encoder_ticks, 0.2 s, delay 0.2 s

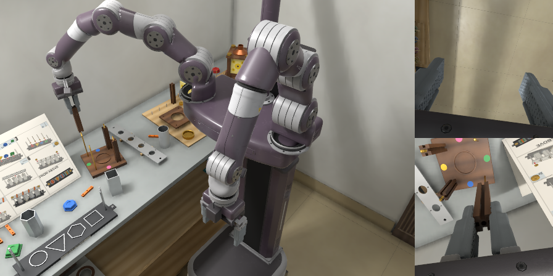R joints 57 46 16 69 0 48 47, 330 -605 289, 0 0 -100, 97 -25 0, 19. L joints 4 15 22 114 0 29 -4, 388 209 332, 0 0 -100, 0 100 0, 94. Torso joints 896. Base. Camera 817 555 1108, -56 -52 -65, -67 74 -1
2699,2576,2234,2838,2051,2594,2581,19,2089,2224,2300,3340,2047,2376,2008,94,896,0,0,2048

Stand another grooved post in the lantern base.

2713,2621,2227,2799,2047,2590,2563,0,2090,2224,2300,3340,2048,2376,2006,94,896,0,0,2048
